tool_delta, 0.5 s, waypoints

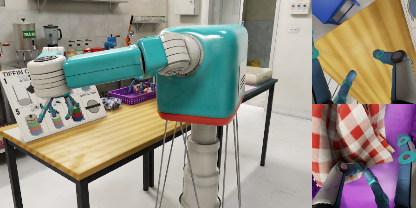R -88 437 1719, 1 100 0, 1 0 -100, 0, tips 0 -7 121, 75 0 122, 0 6 120, -76 0 122. L -348 342 989, 0 100 1, -91 0 42, 46, tips 0 30 123, 96 0 108, 0 -29 123, -95 0 110. Base. Camera 469, 0 29 96, 100 0 0

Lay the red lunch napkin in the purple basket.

R498502503500500498501t500508495i500500500m500488493r500500500 L500500500500500500501t500500500i500500500m500499500r498500498 B500500500
